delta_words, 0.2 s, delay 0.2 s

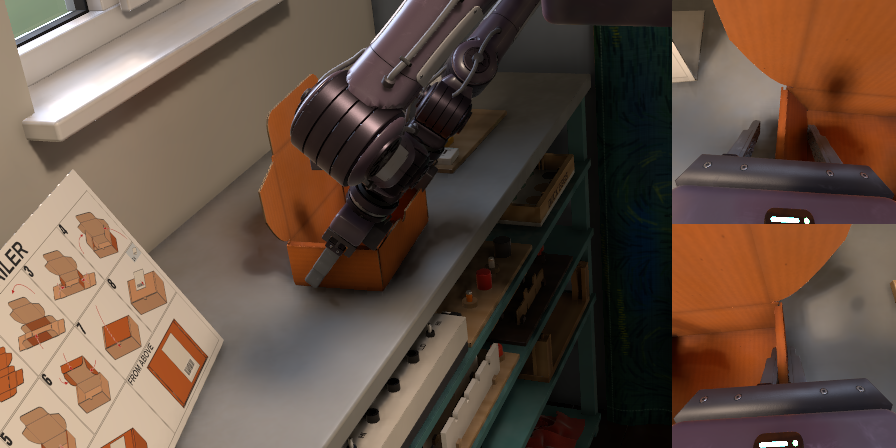R -38 751 1589, -56 80 22, 37 0 93, 9. L -117 738 1396, -57 79 22, 36 0 93, 67. Base. Camera 774, -6 44 90, 99 14 0

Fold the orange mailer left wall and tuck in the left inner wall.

R left 1 down 10 near 1 tipleft 1 close 3 L right 1 down 8 near 1 tipaway 0 close 1 B500500500
